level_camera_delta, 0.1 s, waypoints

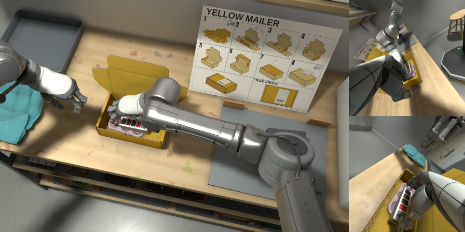R -122 925 425, 0 100 0, -97 0 23, 104, tips 8 -12 132, 25 113 134, 6 114 135, -11 114 131. L -291 801 416, 0 100 0, -100 0 5, 29, tips 15 -28 134, 26 -73 136, 7 -73 135, -10 -44 71. Base. Camera 969, 2 90 44, 100 -2 0

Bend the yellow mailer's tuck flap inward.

R500441500t500501500i500500500m501500500r500500500 L500500500500500500499t500500500r500500500 B500499500
